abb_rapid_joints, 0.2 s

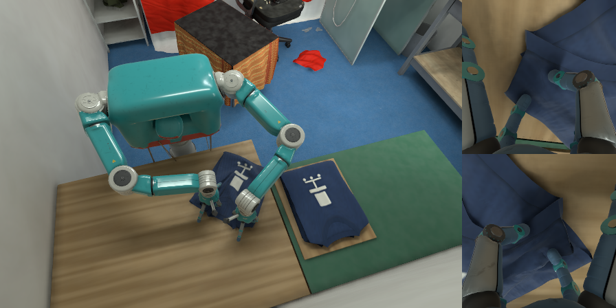R joints 81 3 -79 72 -104 84 36, 392 91 30, 1 -2 -100, -65 -76 1, 36, tips 0 -25 123, 96 0 109, 0 25 123, -95 0 109. L joints 69 48 -74 89 -100 79 -66, 496 222 27, 0 0 -100, -52 -85 0, 35, tips 0 25 123, 94 0 111, 0 -24 123, -92 0 112. Torso joints 413. Base. Camera 796 88 1132, -49 12 -86, 23 97 0
T_ROB_R: MoveAbsJ [81.4,2.5,-78.9,72.4,-103.5,83.6,35.8], vmax, fine, tool0;
T_ROB_R: g_MoveTo 36.0;
T_ROB_R: Set_thumb [0.0,-24.7,123.3];
T_ROB_R: Set_index [95.9,0.0,108.7];
T_ROB_R: Set_middle [0.0,24.7,123.3];
T_ROB_R: Set_ring [-95.3,0.0,109.4];
T_ROB_L: MoveAbsJ [68.9,47.9,-74.4,89.2,-100.0,78.8,-66.2], vmax, fine, tool0;
T_ROB_L: g_MoveTo 35.3;
T_ROB_L: Set_thumb [0.0,24.5,123.3];
T_ROB_L: Set_index [93.7,0.0,110.8];
T_ROB_L: Set_middle [0.0,-24.1,122.9];
T_ROB_L: Set_ring [-92.1,0.0,112.1];
Set_torso [412.8];
Set_base [0.0,0.0,0.0];

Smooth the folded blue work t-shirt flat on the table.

T_ROB_R: MoveAbsJ [81.2,2.3,-79.1,72.2,-103.7,83.4,35.8], vmax, fine, tool0;
T_ROB_R: Set_thumb [0.0,-24.8,123.3];
T_ROB_R: Set_index [95.6,0.0,108.9];
T_ROB_R: Set_middle [0.0,25.1,123.5];
T_ROB_R: Set_ring [-97.1,0.0,108.3];
T_ROB_L: MoveAbsJ [68.8,47.7,-74.5,88.9,-100.2,78.6,-66.2], vmax, fine, tool0;
T_ROB_L: Set_thumb [0.0,24.2,122.6];
T_ROB_L: Set_index [96.5,0.0,108.1];
T_ROB_L: Set_middle [0.0,-24.5,123.0];
T_ROB_L: Set_ring [-95.5,0.0,108.8];
